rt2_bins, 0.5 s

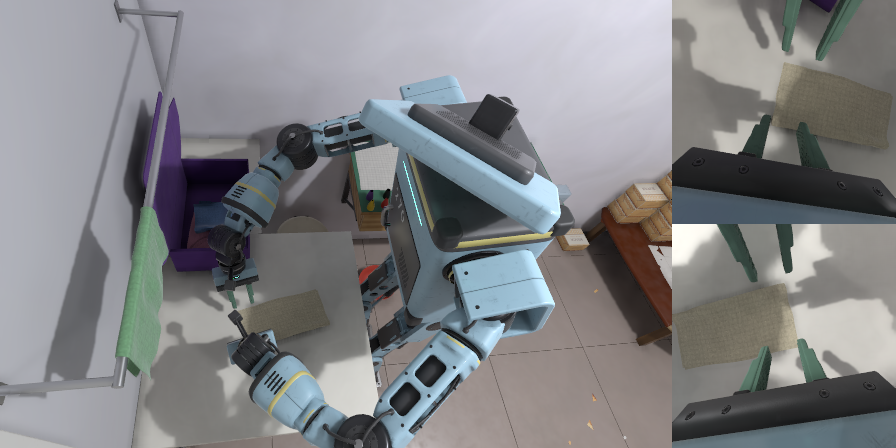R 484 40 66, -14 40 -91, 97 23 -5, 37. L 460 154 66, 6 -43 -90, -97 -24 6, 37. Base. Camera 419 498 1139, -18 -54 -82, -98 12 13

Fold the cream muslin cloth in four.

0 129 130 121 131 129 128 168 128 127 120 128 126 128 169 128 128 128
